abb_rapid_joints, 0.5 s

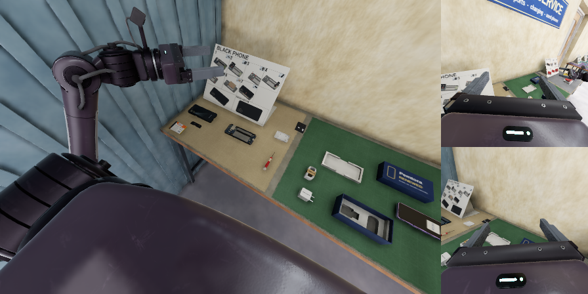R joints -41 44 48 107 -31 26 -143, 472 -471 1132, 93 36 -7, 37 -90 24, 110. L joints 0 42 41 133 -67 13 -102, 454 235 1306, 69 -72 -7, -71 -70 7, 110. Torso joints 812. Base. Head 27 56. Camera 108 33 1511, 50 25 -83, 46 -89 0
T_ROB_R: MoveAbsJ [-41.2,44.2,47.9,107.5,-31.2,26.2,-142.7], vmax, fine, tool0;
T_ROB_R: g_MoveTo 110.0;
T_ROB_L: MoveAbsJ [0.2,41.6,41.4,132.8,-66.9,12.6,-101.9], vmax, fine, tool0;
T_ROB_L: g_MoveTo 110.0;
Set_torso [812.1];
Set_base [0.0,0.0,0.0];
Set_head [27.2,56.3];

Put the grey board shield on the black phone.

T_ROB_L: MoveAbsJ [0.2,41.6,41.5,132.7,-66.9,12.7,-101.9], vmax, fine, tool0;
Set_base [106.2,-5.9,10.4];
